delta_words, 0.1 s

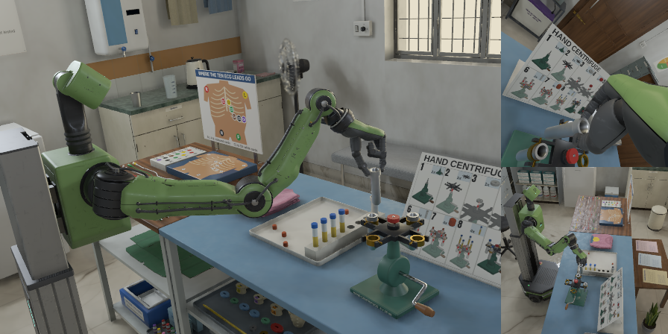R 267 469 1220, 15 96 -26, 96 -7 29, 13, tips 15 28 124, 16 66 125, 6 45 63, -11 43 56. Base. Camera 791, -3 33 94, 100 10 0

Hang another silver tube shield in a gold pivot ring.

R left 14 down 3 near 62 tipnear 1 cw 8 tipleft 1 close 13t501509497i501490498m500500500r500500500 B500500500
